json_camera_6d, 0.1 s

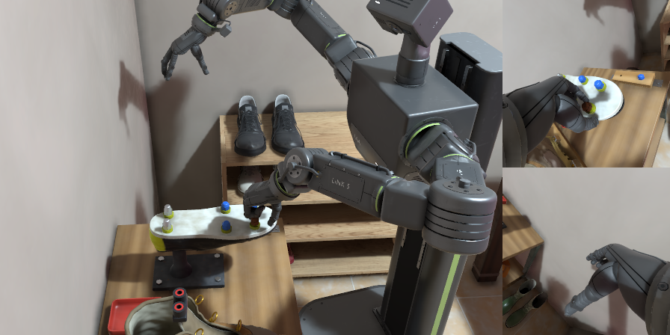R -163 -237 1429, 0 81 59, -96 16 -22, 81, tips 13 -10 103, 18 89 104, 3 90 105, -11 90 102, -24 88 86. L 22 106 1178, -1 81 59, 89 27 -36, 18, tips 13 -20 104, 13 -63 106, 6 -37 62, -8 -34 55, -18 -33 50. Base. Camera 963, 0 -81 -59
{"right": {"position": [-0.163, -0.237, 1.429], "rotation": [0.276, 0.568, -0.776, -0.961, 0.162, -0.224], "gripper": 0.081, "thumb": [0.013, -0.010, 0.103], "index": [0.018, 0.089, 0.104], "middle": [0.003, 0.090, 0.105], "ring": [-0.011, 0.090, 0.102], "little": [-0.024, 0.088, 0.086]}, "left": {"position": [0.022, 0.106, 1.178], "rotation": [0.451, -0.526, 0.722, 0.893, 0.271, -0.360], "gripper": 0.018, "thumb": [0.013, -0.020, 0.104], "index": [0.013, -0.063, 0.106], "middle": [0.006, -0.037, 0.062], "ring": [-0.008, -0.034, 0.055], "little": [-0.018, -0.033, 0.050]}, "base": [0.000, 0.000, 0.000]}

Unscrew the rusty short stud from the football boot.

{"right": {"position": [-0.165, -0.235, 1.429], "rotation": [0.276, 0.568, -0.775, -0.961, 0.164, -0.222], "gripper": 0.081, "thumb": [0.013, -0.010, 0.103], "index": [0.018, 0.089, 0.104], "middle": [0.003, 0.090, 0.105], "ring": [-0.011, 0.090, 0.102], "little": [-0.024, 0.088, 0.086]}, "left": {"position": [0.002, 0.115, 1.168], "rotation": [0.447, -0.526, 0.723, 0.894, 0.264, -0.361], "gripper": 0.015, "thumb": [0.012, -0.020, 0.104], "index": [0.012, -0.059, 0.105], "middle": [0.006, -0.037, 0.062], "ring": [-0.008, -0.034, 0.055], "little": [-0.018, -0.033, 0.049]}, "base": [0.000, 0.000, 0.000]}
